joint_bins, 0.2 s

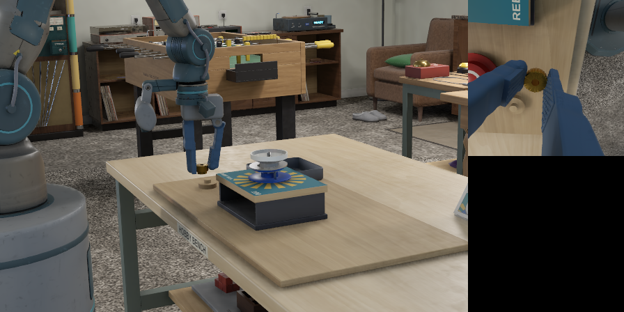R joints -19 23 125 0 32 -58, 433 142 85, 0 0 -100, -98 21 0, 24. Torso joints 145. Camera -70 -1352 460, 36 91 -22, 93 -37 -4

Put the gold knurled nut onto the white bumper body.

141 116 121 129 146 56 0 128
